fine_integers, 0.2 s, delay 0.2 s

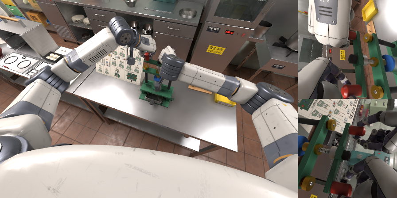R 608 -40 1110, 63 -54 -57, 66 75 2, 8, tips 17 29 124, 25 59 126, 7 44 65, -10 41 57, -21 40 53. L 632 101 1112, 47 16 -87, -32 95 0, 9, tips 15 -30 124, 15 -63 125, 7 -45 63, -10 -43 56, -22 -42 51. Base. Head 9 58. Camera 118 10 1505, 52 8 -85, 16 -99 0
60847,-3988,111038,7878,20537,-3883,765,1699,2872,12438,2452,5891,12553,663,4384,6504,-960,4104,5748,-2129,4027,5262,63155,10083,111154,-4310,25892,1082,899,1499,-3019,12398,1525,-6290,12490,662,-4546,6273,-997,-4295,5586,-2175,-4187,5056,0,0,0,1565,10116

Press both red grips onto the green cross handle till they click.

60833,-3985,111012,7875,20543,-3889,0,2071,5349,11546,1976,3699,11555,663,4482,6266,-1012,4198,5609,-2105,4074,5154,63121,10101,111148,-4310,25899,1081,0,1750,-5215,11680,1892,-4278,11705,657,-4468,6344,-1028,-4234,5614,-2118,-4149,5088,0,1,2,1555,10115
